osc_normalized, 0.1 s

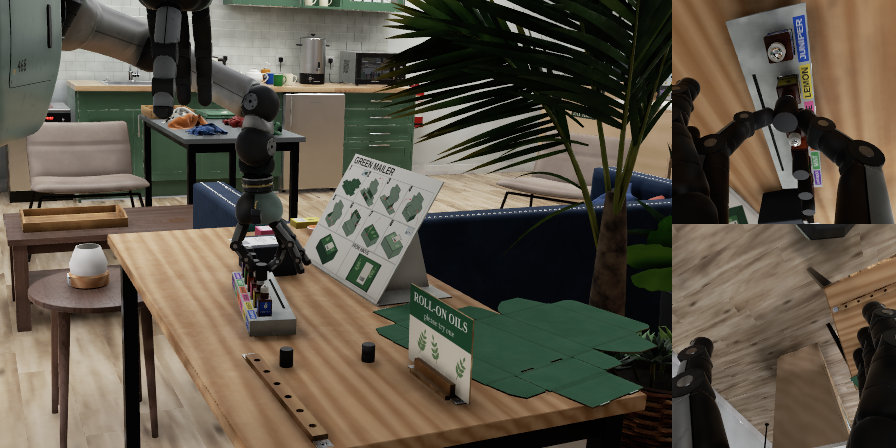R 366 -303 499, 0 0 -100, 0 100 0, 126, tips 0 -75 145, 23 74 147, 0 74 147, -23 74 147. L 433 412 120, 6 1 -100, -99 10 -6, 17, tips 0 20 144, 23 -77 145, 0 -15 146, -23 -86 142. Base. Camera 487 -1164 566, 5 97 -22, 100 -5 3

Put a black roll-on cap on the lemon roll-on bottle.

[0.000, 0.000, 0.000, 0.000, 0.000, 0.000, -1.00, 0.000, 0.000, 0.000, 0.000, 0.000, 0.000, 0.000, 0.000, 0.000, 0.000, 0.000, 0.000, -0.001, 0.002, -0.013, 0.000, 0.000, 0.000, 0.96, 0.000, 0.000, 0.000, 0.000, 0.000, 0.000, 0.000, 0.000, 0.000, 0.000, 0.000, 0.000, 0.000, 0.000, 0.000]
